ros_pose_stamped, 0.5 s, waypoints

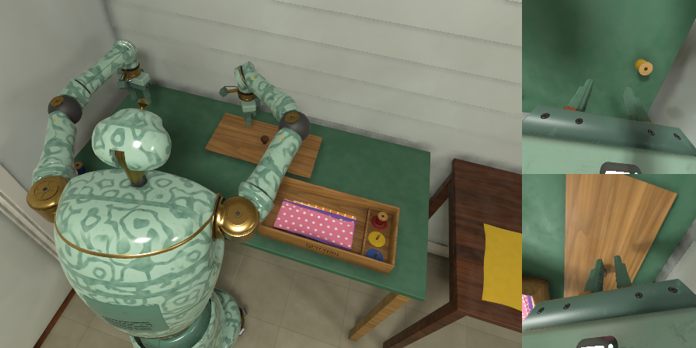R 640 -192 112, 0 -1 -100, 96 27 0, 20. L 685 236 130, 0 -1 -100, 27 96 -1, 56. Base. Camera -290 -322 1035, 59 4 -80, 11 -99 3
right_pose: {position: {x: 0.6402, y: -0.1917, z: 0.1122}, orientation: {x: 0.604, y: 0.797, z: -0.003, w: 0.001}}
right_gripper: {position: 0.0197}
left_pose: {position: {x: 0.6851, y: 0.2365, z: 0.1298}, orientation: {x: 0.137, y: 0.991, z: -0.005, w: 0.001}}
left_gripper: {position: 0.0558}
base: {forward: 0.0000, left: 0.0000, turn_left: 0.000}

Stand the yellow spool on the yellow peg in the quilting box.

right_pose: {position: {x: 0.6402, y: -0.1927, z: 0.1119}, orientation: {x: 0.605, y: 0.797, z: -0.001, w: 0.001}}
left_pose: {position: {x: 0.6849, y: 0.2355, z: 0.1300}, orientation: {x: 0.137, y: 0.991, z: -0.003, w: 0.001}}
base: {forward: 0.0083, left: 0.0328, turn_left: 0.080}
